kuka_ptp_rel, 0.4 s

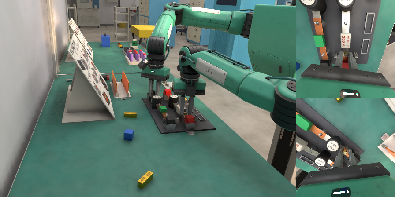R joints 97 27 -109 94 -85 73 -164, 602 -95 850, 0 1 -100, 76 -64 -1, 18. L joints 72 31 -79 108 75 -96 155, 526 89 849, 0 0 -100, -99 17 0, 18. Torso joints 571. Base. Camera 863 861 1229, -22 -90 -38, -97 22 4

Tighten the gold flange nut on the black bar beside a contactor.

R: PTP_REL {A1 -0.03, A2 -0.02, A3 0.01, A4 -0.09, A5 0.09, A6 0.04, A7 -0.29}
R: GRIP(0.2)
L: PTP_REL {A1 -0.02, A2 0.00, A3 0.03, A4 -0.06, A5 0.09, A6 -0.02, A7 0.15}
L: GRIP(0.0)
